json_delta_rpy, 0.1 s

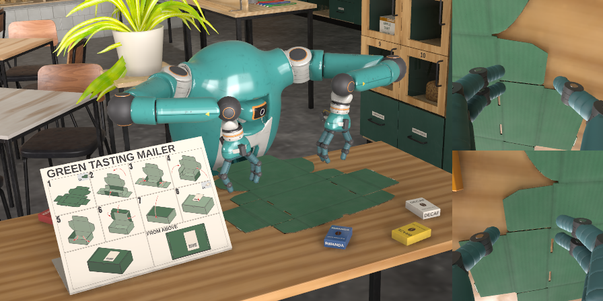R 455 -178 840, -1 14 -99, -11 98 14, 66, tips 0 -42 146, 12 41 147, -12 41 146. L 414 170 837, 0 -13 -99, -11 98 -13, 57, tips 0 40 145, 12 -34 146, -12 -34 146. Base. Camera 2121 -964 1608, -86 38 -34, 42 90 -5

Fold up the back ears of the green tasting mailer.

{"right": {"position": {"x": -2.1, "y": -0.8, "z": -12.0}}, "left": {"position": {"x": 0.1, "y": -1.4, "z": -11.0}, "grip": 0.48, "thumb": {"thumb_x": 0.0, "thumb_y": 7.7, "thumb_z": 0.4}, "index": {"index_x": 0.0, "index_y": -7.3, "index_z": -0.6}, "middle": {"middle_x": 0.0, "middle_y": -7.3, "middle_z": -0.6}}}
